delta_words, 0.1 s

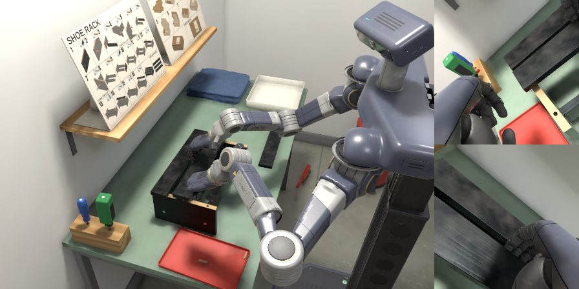R -54 926 1064, 3 100 1, -94 3 35, 53, tips 15 14 125, 20 81 125, 4 82 125, -13 82 122, -28 77 109. L -40 870 828, 2 100 -1, 91 -3 -42, 7, tips 17 -31 107, 18 -63 108, 6 -44 74, -10 -40 66, -21 -39 59. Base. Camera 1093, 0 62 79, 100 0 0

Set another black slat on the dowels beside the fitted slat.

R down 3 near 1 tipaway 0 close 15t504553478i500468492m501481495r501492498l500500500 L right 0 tipaway 0 open 1i500500500m500500500r500500500l500500500 B500500500
